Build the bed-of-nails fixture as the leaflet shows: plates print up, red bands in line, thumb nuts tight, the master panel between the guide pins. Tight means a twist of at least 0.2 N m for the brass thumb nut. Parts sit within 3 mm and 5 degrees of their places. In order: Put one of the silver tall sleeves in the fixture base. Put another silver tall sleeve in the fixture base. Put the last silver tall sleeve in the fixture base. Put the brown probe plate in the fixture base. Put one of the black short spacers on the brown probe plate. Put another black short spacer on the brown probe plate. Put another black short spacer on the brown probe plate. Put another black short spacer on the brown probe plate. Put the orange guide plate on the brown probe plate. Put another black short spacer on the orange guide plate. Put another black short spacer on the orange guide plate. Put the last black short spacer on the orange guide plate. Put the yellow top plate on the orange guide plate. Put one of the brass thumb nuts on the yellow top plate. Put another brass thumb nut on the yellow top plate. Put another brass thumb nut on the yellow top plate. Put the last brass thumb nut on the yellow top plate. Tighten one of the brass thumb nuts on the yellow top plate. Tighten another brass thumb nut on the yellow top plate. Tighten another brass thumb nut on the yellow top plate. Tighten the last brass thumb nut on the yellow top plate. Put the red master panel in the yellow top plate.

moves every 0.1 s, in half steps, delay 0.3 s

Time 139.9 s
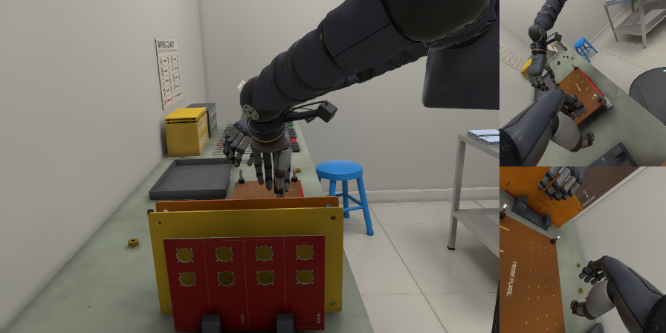C517 R493573507458591498447473419044t515517624i521576625m504576625r488578622l472580609e586522575 L512569437500600500491500400036t515479624i521429626m504428625r488428622l472432609e545490353

R524496500529458531500t500507499i500497500m500498500 L474486492500442500500t500499499i500503499
R524496500530460533500t500499501i500501501m500501501 L474486492500442500500t501492498i500506498m500504499
R524498500533462534500i500501500 L476486491500440500500t500499500i500501500m500501500
R524498500536464532500t500497500 L474486492500440500500
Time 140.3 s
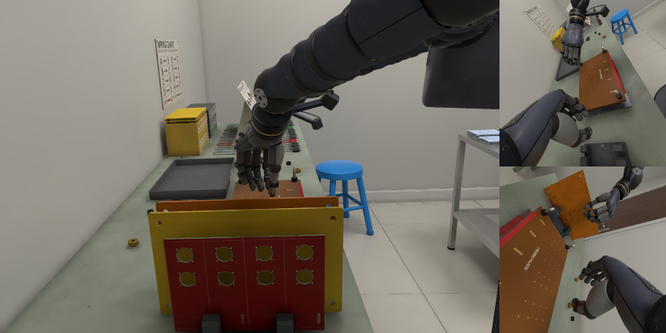C517 R498572506439579496483482403038t515520624i521573625m504574625r488575622l472577609e588517580 L506566435500600500535500406019t515470625i521436626m504436626r488436622l472435609e551487350

R523498498538466531500t500499500e503476512 L474486492500440500500
R522498499538470531500 L474486490500440500500i500499500
R522498501539472533500 L474486490500440500500
R522498501541474534500 L476486491498440501500
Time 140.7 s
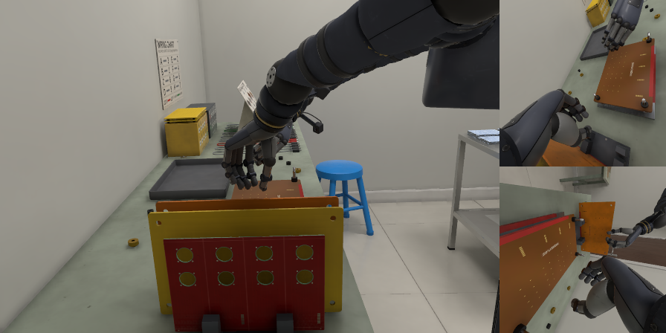C517 R503570506422562495513508401040t515519624i521574625m504574626r488575622l472577609e591515583 L500563433500600501572500431016t515469624i521438625m504438625r488437622l472435609e553486349

R522498501543478533500 L476486491498440501500
R522498501545482532500 L475486489499440498500
R522498499545484532500 L477486488499440498500
R522498499547486532500 L476486486500442500500
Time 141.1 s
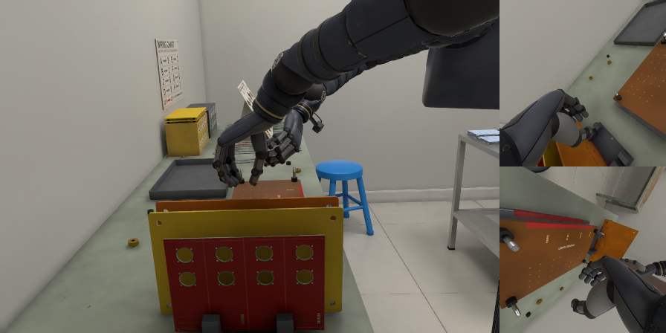C517 R507569506410542494526543414040t515519625i521574625m504574626r488575622l472577609e593513585 L495560431500600500595500470017t515469624i521437625m504438625r488437622l472435609e549489351

R522498499548488533500 L477486484500442500500
R523498498548490533500 L479484483497440499500
R523498498548494533500 L483484481497440499500
R522498499549498535500 L486486478499442498500
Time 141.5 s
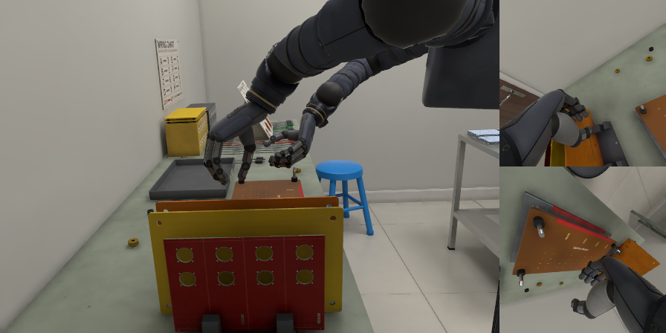C517 R512568506402521494520576438040t515519625i521574625m504574626r488575622l472577609e596518585 L489556428500600501599500515017t515469624i521437625m504438625r488437622l472435609e541491355

R524498500548500533500 L492488473499442498500
R526496499548504533500 L504490470498440501500
R527496497548506533500 L517492470498440501500
R528496499548510533500 L525498472499442498500e485496511
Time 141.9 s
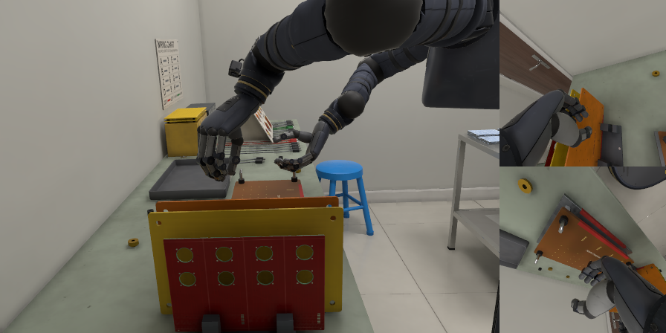C517 R517567506400498493500596471040t515519625i521574625m504574626r488575622l472577609e597525583 L486553423500600501582500557017t515469624i521437625m504438625r488437622l472435609e533493361

R528496499545512532500 L529502472499442498500
R523496498533510525500 L533504470500442500500
R517498499522506514500 L533508470500446500500
R509498500510504509500 L526516475499464498500
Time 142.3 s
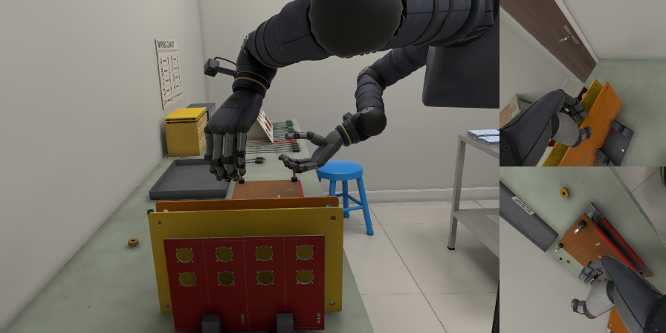C517 R523565506403476494475597508040t515519625i521574625m504574626r488575622l472577609e596533577 L489552416500600500549500587017t515469624i521437625m504438625r488437622l472435609e529493364

L518520486499482498500
L508514494
hold
hold
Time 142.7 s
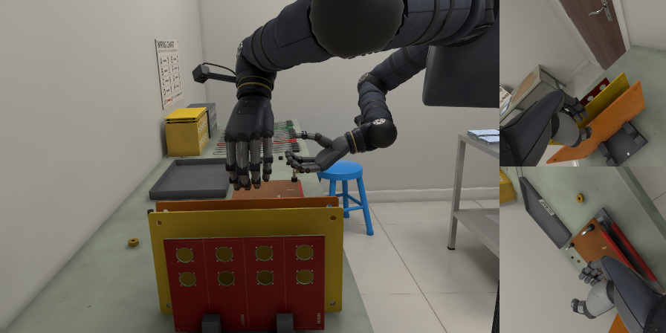C517 R526564506406466494466591523040t515519625i521574625m504574626r488575622l472577609e595537573 L495554411500600500517500598017t515469624i521437625m504438625r488437622l472435609e529493364

hold
R497504488 L499514498500498500500
R494508476 L500530496
R490512458 L498542496
R487514447502500499500 L499544498t500496500i500504500m500505500r500504500l500505500
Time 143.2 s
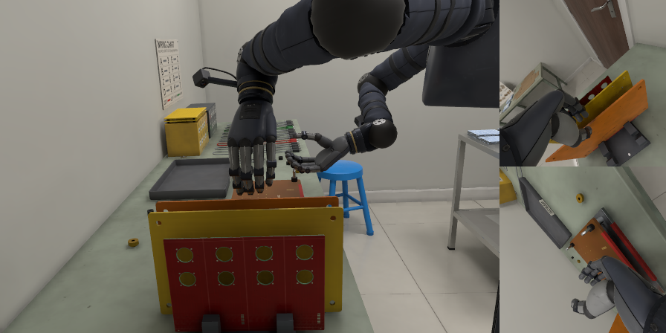C517 R526564506406466494466591523040t515519625i521574625m504574626r488575622l472577609e595537572 L496556410500600500516500599017t515469624i521437625m504438625r488437622l472435609e529494363

R489514455 L500534500t500495500i500505500r500505500
R493510470 L500520500t500495500i500505500m500506500r500505500l500505500
R498504486 L503508501t500495500i500505500m500506500r500505500l501505500
L503502501t500496500i500505500m500506500r500505500l501505500
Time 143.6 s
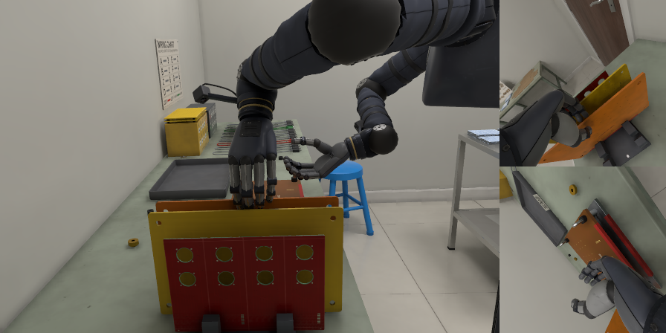C517 R524567497406467494466591523040t515519625i521574625m504574626r488575622l472577609e592541565 L496564410500600500515500599015t515469624i521438625m504438626r488437622l472436609e528495364

Lt500496500i500505500m500505500r500505500l500505500
Lt500499500m500501500r500507500l500506500
Lt502483493i499508496m500504497r500506500l500505500
Lt504467483i498516492m501508495
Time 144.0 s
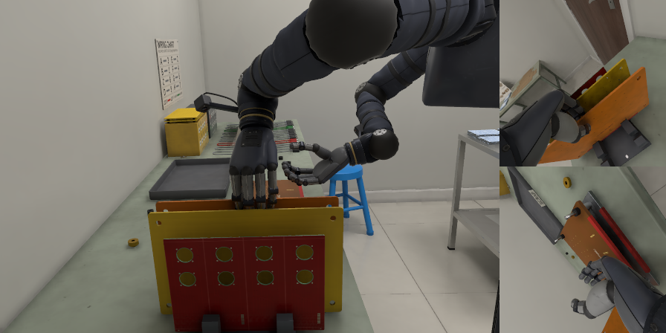C517 R523568493406467494466591523040t515519625i521574625m504574626r488575622l472577609e590543561 L496567409500600500515500599003t515463625i521444626m504446626r488444622l473443609e528496365

Lt506458474i498522488m501512493r501507497
Lr502509496
L501498502500498500500t506461476i501523488m500513493l500501500
hold
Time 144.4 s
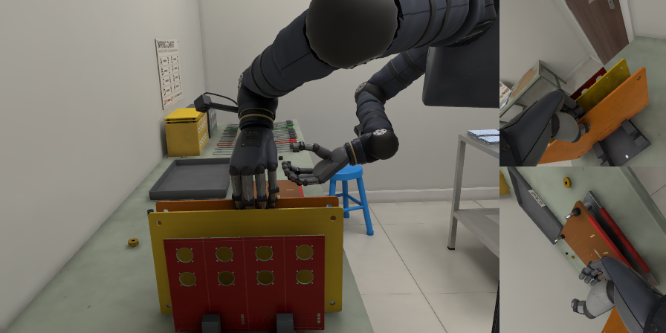C517 R523568493406467494466591523040t515519625i521574625m504574626r488575622l472577609e591543561 L496567409500600500515500599000t515460624i520446625m504447625r487449623l472449609e528496365

L498490501t505461476
L500478500
L501466502
L502460504500500500500
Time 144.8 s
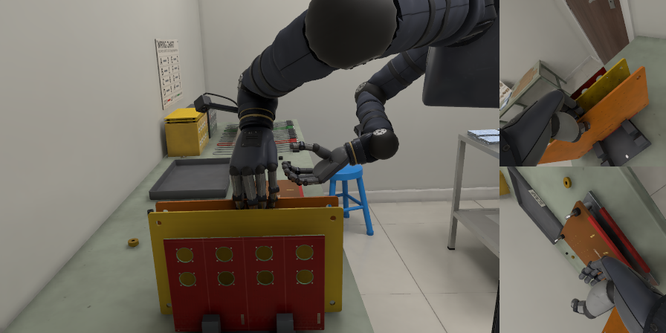C517 R523568493406467494466591523040t515519625i521574625m504574626r488575622l472577609e590543561 L496567409500600500515500599000t516460624i520447625m501448625r488450622l472450609e528496365

L501454513501504497500
Re498500501 L499452522499508494500e491488509
L498454525499510494500e482482513
Re498500501 L497454528501514493500e483470516
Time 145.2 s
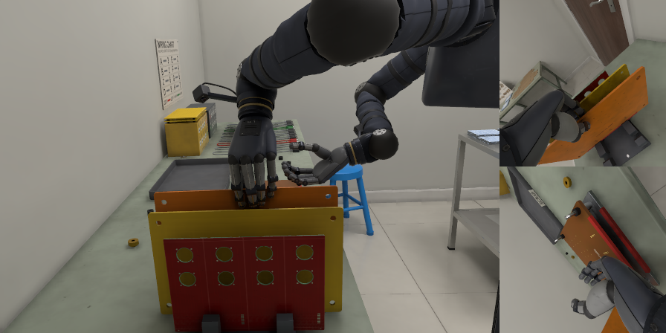C517 R523568493406467494466591523040t515519625i521574625m504574626r488575622l472577609e590543561 L496561410500600500515500599000t516460624i520447625m501448625r488450622l472450609e529495364

L495446544501524487500t501462476i499527486m503509495r500501499e476458526
L495434562503536481500e467448539
L494434570505542478500e468450541
L493438569507544477500e473460538
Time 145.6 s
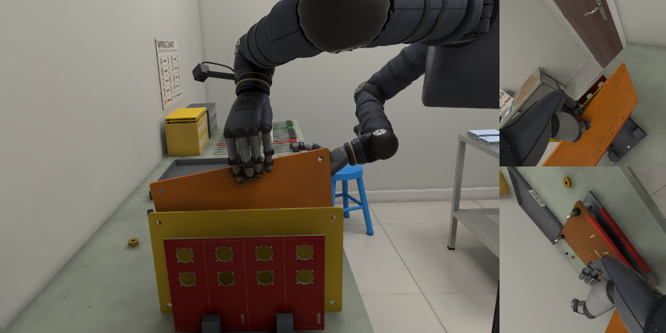C517 R523568493406467494466591523040t515519625i521574625m504574626r488575622l472577609e590543561 L496551415505600500524499597000t519458623i520444626m502451624r489456620l472450609e526491366

L494446566509542476500t499463477e476468535
L494454564511542475500e479468536
L494460564514542476500e483462536
L493464567516540477500e485466535
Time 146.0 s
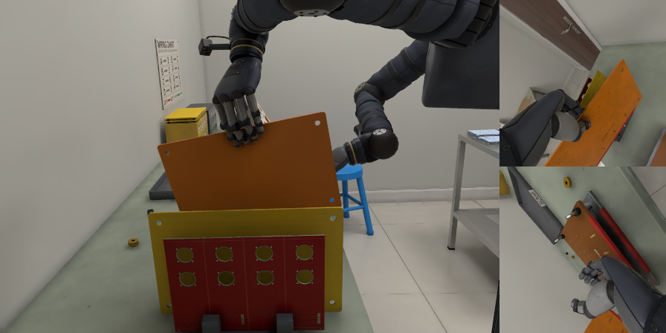C517 R523568493406467494466591523040t515519625i521574625m504574626r488575622l472577609e590543561 L495538429521598499551490586000t519458623i521444626m504450625r488454620l472450609e519481375

L493470569518540477500
L494474570518540477500
L494480570520538476500t498463477i498528485r500501499
L495486572522538475500
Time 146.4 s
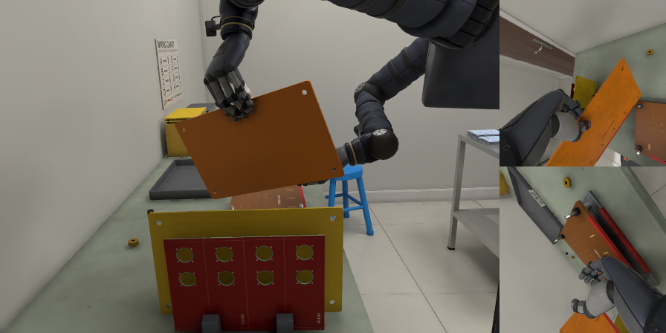C517 R523568493406467494466591523040t515519625i521574625m504574626r488575622l472577609e590543561 L494529443538592498571472564000t519458623i521444626m504450625r488454620l472450609e515473383

L495492577524536476500
L494496579526534475500
L493500582528534474500e480506548
L494504586529532476500t497463477i497527486m501511493e479510555
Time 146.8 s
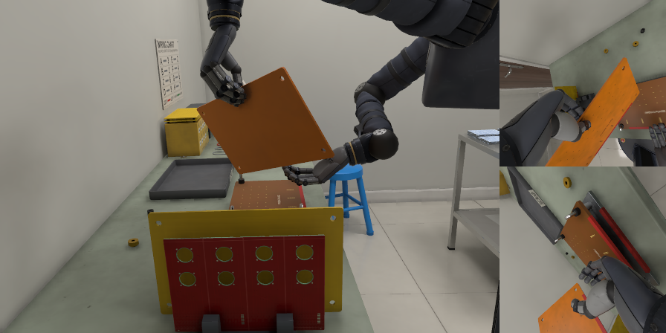C517 R523568493406467494466591523040t515519625i521574625m504574626r488575622l472577609e590543561 L494525459554584497579450535000t518458623i521444626m504449625r488454620l472450609e511471392

L495510592530530478500e477526561
L495514592528526479500
L497512571520518482500i497525486m498511494r500501500
L499508547513510490500
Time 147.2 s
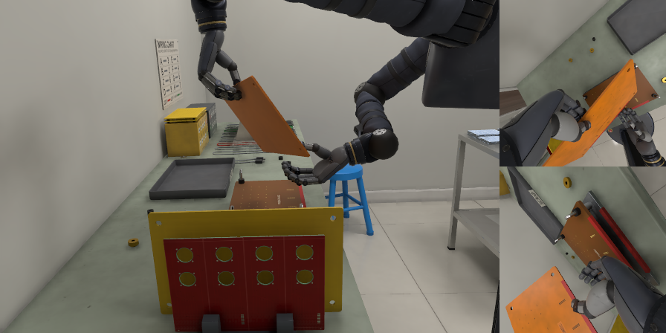C517 R523568493406467494466591523040t515519625i521574625m504574626r488575622l472577609e590543561 L493525478568573497573432503000t518459623i522445626m505449625r488453620l472450609e506473404

L501502522506504495500
Lt498461476i497524487r501504498
L501498497
hold
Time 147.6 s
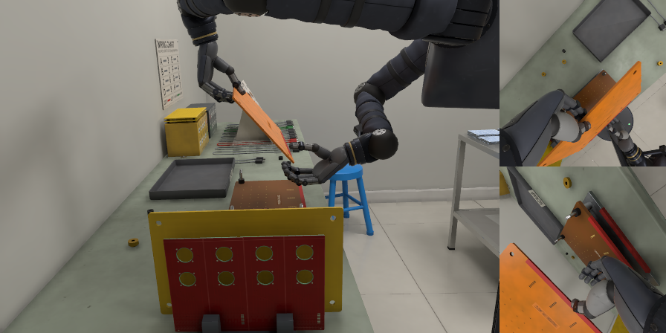C517 R523568493406467494466591523040t515519625i521574625m504574626r488575622l472577609e590543561 L492528494576565496563425481000t517460624i522446625m507448625r487452621l472450609e502479416

R501498502
R500482515504496494500 L500498500501500497500
R499464527509490490500t500504500i500497500m500496500r500497500l500496500
R489458520508492492500t500506500i500495500m500494500r500495500l500494500
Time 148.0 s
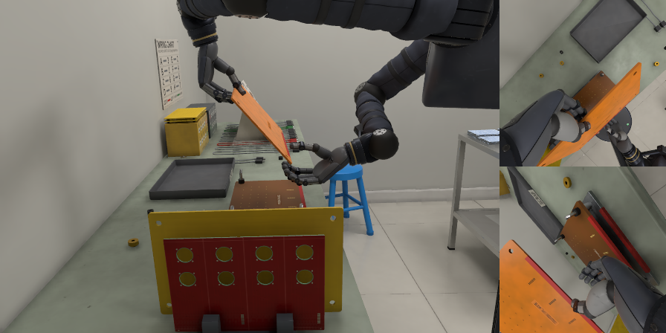C517 R523568493406467494466591523040t515519625i521574625m504574626r488575622l472577609e590543561 L492528494576565496563425480000t516460624i522446625m506448625r488452621l472450609e502479416

R480462509503496497500r500495500l500494500
R480472500t500505500i500496500m500494500r500495500l500495500
R488484499t500505500i500496500m500494500r500495500l500495500
Rt500505500i500496500m500494500r500495500l500495500
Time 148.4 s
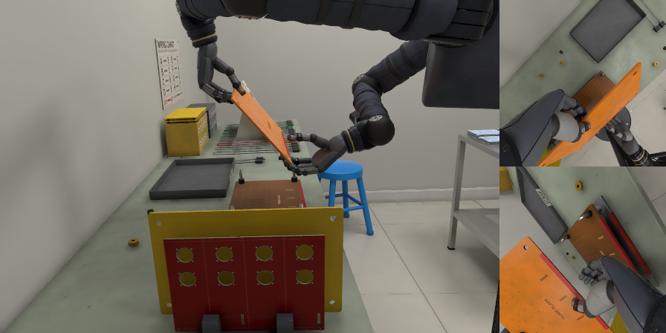C517 R522562497405472488470592525034t515522625i521572625m504571626r488572622l472574609e589537567 L492528494577564497562424480000t516460624i522446625m506448625r488452621l472450609e502479416

R500498500t500505500i500495500m500494500r500495500l500495500
Rt500505500i500495500m500494500r500495500l500495500
Rt500505500i500495500m500494500r500495500l500495500
Rt500505500i500495500m500494500r500495500l500495500
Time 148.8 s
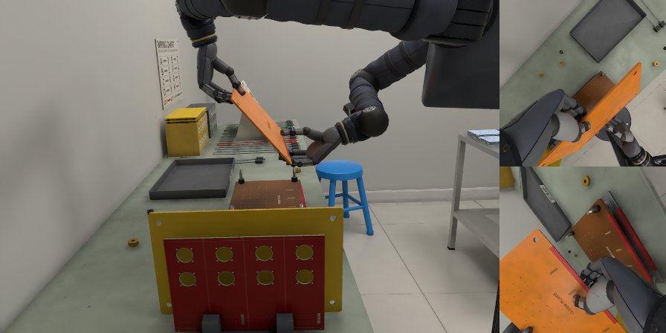C517 R519558497405473487470592525022t515528625i521567625m504564626r488566622l472567609e588534568 L492528494577564497562424480000t516460624i522446625m506448625r488452621l472450609e502479416

Rt500505500i500495500m500494500r500495500l501495500
Rt500505500i500495500m500494500r500495500l501495500 Lm499512493
Rt500502500i500495500r500495500l500495500
Rt500508497i500497499m500497498r500493500l500494500
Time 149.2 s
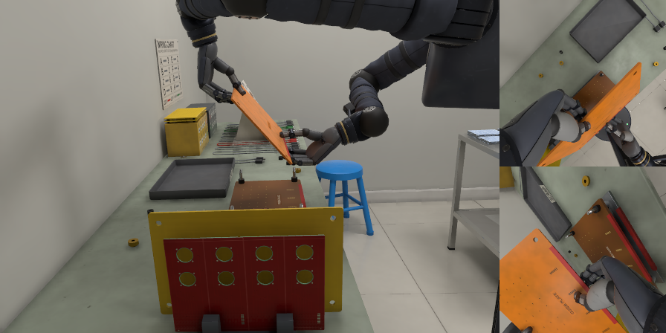C517 R519558497405473487470592525009t515534625i521561625m504556626r488560622l472561609e588534568 L492528494577564497562424480000t516460624i522446625m506448625r488452621l472450609e502479416

Rt502525489i499489495m501494496
Rt505540478i498481490m501490493
Rt506543474i498479489m501488493r501492496
R502502499501502497500t506540476i500479490m501487493r502491495 L500500500502498504500
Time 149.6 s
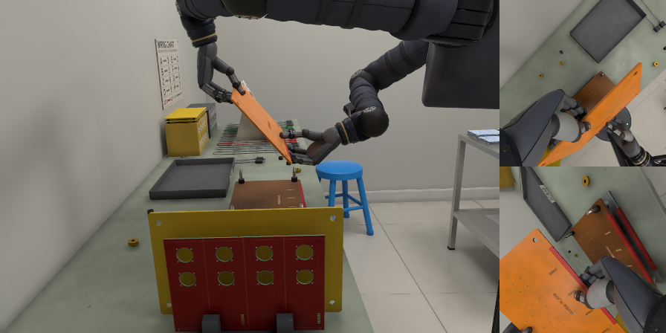C517 R519559497405473487470592525004t515536625i521557626m504552626r487553622l472554609e588534568 L492528494577564497562424480000t516460624i522446625m507448625r488452621l472450609e502479416

R506506499501504493500 L500504500503498507500
R510508498501504488500m499486492 L497514499504498505500
R512512497501504482500r501493496 L495526498504500500500
R513518494500504476500 L491536500505500496500
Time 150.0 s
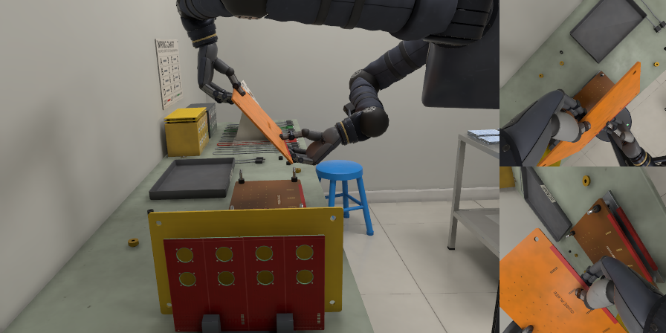C517 R519558497405473488470592526000t517540623i521556624m506553625r487552622l472552609e588534567 L492528494576565497564425480000t516460624i522446625m507448625r488452621l472450609e502479416

R515520493501504473500t502538477m504489494 L491544500504498494500
R515520495501504473500 L491546500503498492500
R515518495500504471500 L490548498503498492500
R514516496502504471500t501538477m500487492 L493548499503498492500
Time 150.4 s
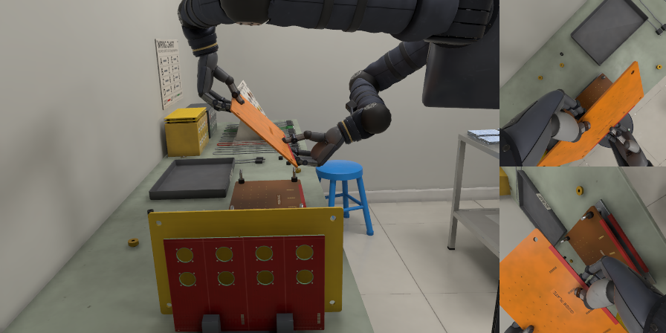C517 R521561496402484490482595527000t518540623i523556625m501551625r488551622l472552609e587535566 L491535494575566499564427478000t516459624i522446625m507448625r488452621l472450609e502482414

R513516494503502472500 L493548499503498492500e498522505
R511516495501504473500 L493548499503498492500e499522507
R511516495500504471500 L493550499503498492500t498463478i497525487m498513493r501506497e501526506
R511516495500504471500 L496550500503498492500
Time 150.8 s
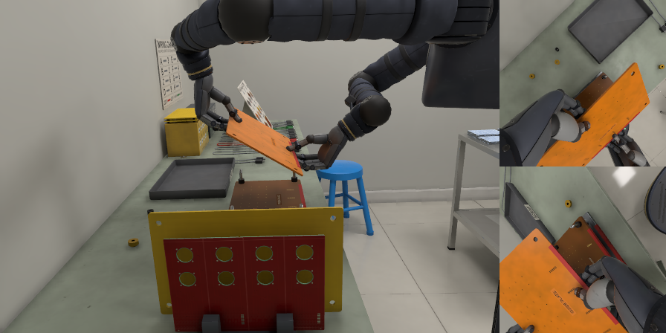C517 R524566495400504493502596528000t519541623i523556625m507552626r488551621l473552609e586535564 L489546494579561502560423478000t516459623i522446625m507448625r487451621l472450609e501489415

R509516496503504472500 L496548500503498492500
R507516497503504472500 L497550499503496492500
R506514495500502471500 L497550499502496495500i497526486m498514492r502507497l501502499
R506514493500502471500 L497550499502496495500
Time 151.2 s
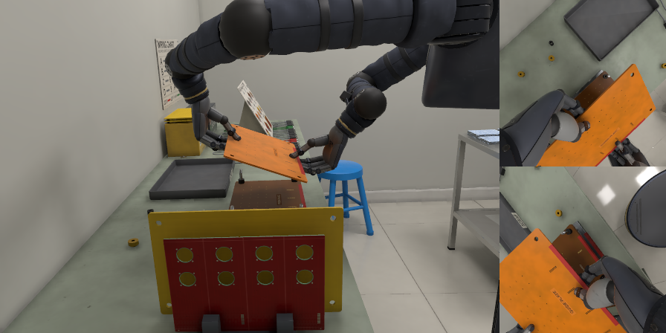C517 R526571494403523496521594528000t519540623i523556625m509552625r488551621l473552609e584536562 L488557494583556504555420476000t516459623i521445626m507448625r487451621l472450609e501495417

R505514496503504472500 L497550499501496493500
R503512497504502474500t499537478m497486491 L499546498502496495500m500513493l502502499
R503510497503502477500 L499540498
R503506497503502483500 L500528500501494508500m501511494l503503499e499502494
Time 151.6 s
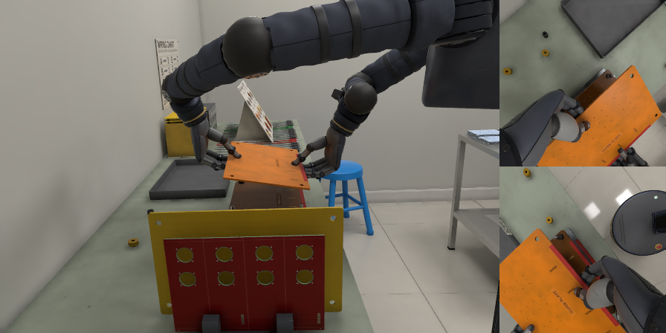C517 R527575493409542498539587528000t519541623i523556625m509552625r488550621l473552609e582536558 L488569494586550506550417476000t516459623i522445626m505448625r488451622l472450609e502503420

R503502497502500490500i497477489m503489494 L500514500501494513500m503509495
R502498499502500495500 L502504499500496511500
L500500500m501510494
Ri499476488m500486491
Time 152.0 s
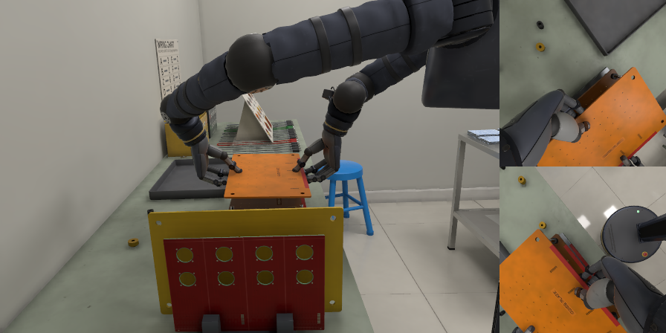C517 R528578493416555501553580530000t518541623i523557625m501551625r488551621l473552609e580536555 L488577494587548509548416476000t516460623i522445626m502449625r488451622l472449610e503507422

hold
Rt499536479
Rm504488493l501499500
R502502499498500496500r501493496l501498499 L500504500
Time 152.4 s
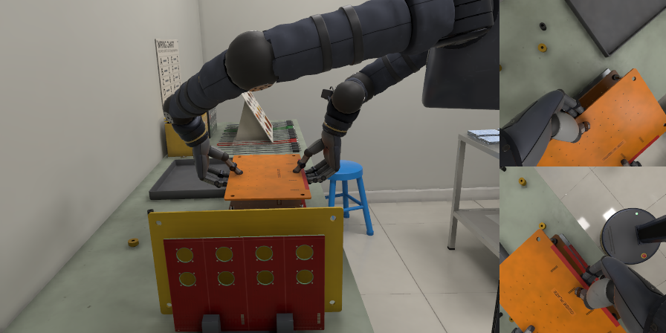C517 R528578493417556501554579530000t518541623i520557625m505552626r488551621l472552609e580536555 L488578494586550510550417476000t516460623i522444626m504449625r488451622l472448610e502507420

R502508499496502495500 L499512503496500506500
R500512500493502494500m497485490 L497520503493500503500
R500514500493502494500 L497522503493500503500
R500512500496502495500 L499516503495500504500l503505498
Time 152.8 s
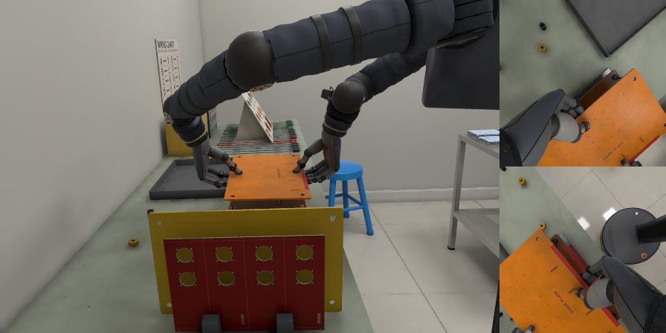C517 R528579493417556501554579530000t517541623i521557625m508553626r488551621l473551609e580536555 L488578494586549510550417476000t516460623i522444625m504449625r488451622l472448610e503507420

Rt499535479m501486491l501500500 L499508503498500505500
hold
Rm502487492
hold
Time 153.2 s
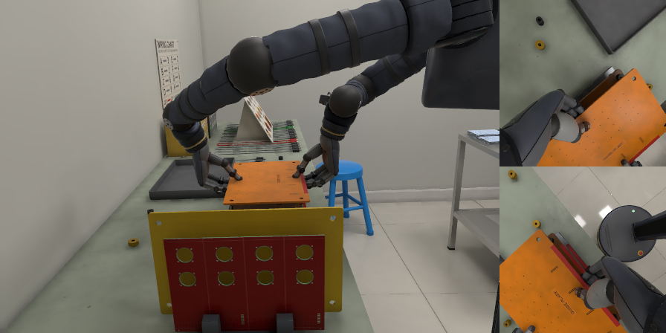C517 R527582493418557499555579525000t517541623i521557625m504552625r487551621l473551608e581537555 L487582494587548506549415479000t516460623i522444625m504449625r488451622l472448610e503509425

R502500499 L500502500
R502506499t497535480m497485491 L500506500
R502508499 L500510500
R502508499 L500512500499498507500
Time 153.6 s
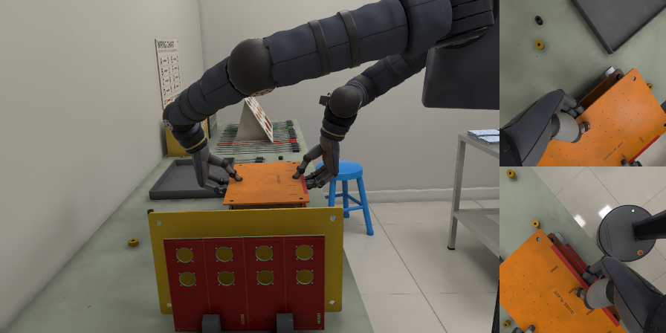C517 R528582493418557499555579525000t517541623i521557625m508553626r487551621l473551609e582537555 L487583494587548506548415479000t516460623i522444625m504449625r488451622l473448610e503510426

R502508499 L500510500
R502508499498500496500 L500510500
R502506499 L499508503
L499504503
